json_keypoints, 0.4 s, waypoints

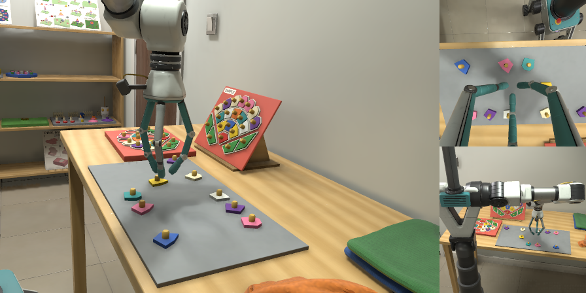R 338 -462 863, 1 0 -100, 69 73 0, 22, tips 0 -18 200, 15 9 200, -15 8 200. Base. Camera -68 -1098 1125, 63 73 -26, 76 -64 6
{"arm": {"points": [336.9, -462.3, 983.1, 323.2, -477.8, 863.0, 352.4, -447.0, 863.2], "thumb": [0.0, -18.0, 199.8], "index": [15.1, 9.1, 199.9], "middle": [-15.1, 8.3, 199.6]}, "base": [0.0, 0.0, 0.000]}

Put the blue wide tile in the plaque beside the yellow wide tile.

{"arm": {"points": [260.8, -594.3, 962.6, 256.0, -615.0, 842.6, 266.3, -574.0, 842.6], "index": [15.0, 9.1, 199.9], "middle": [-15.1, 8.2, 199.7]}, "base": [0.1, 0.1, 0.000]}
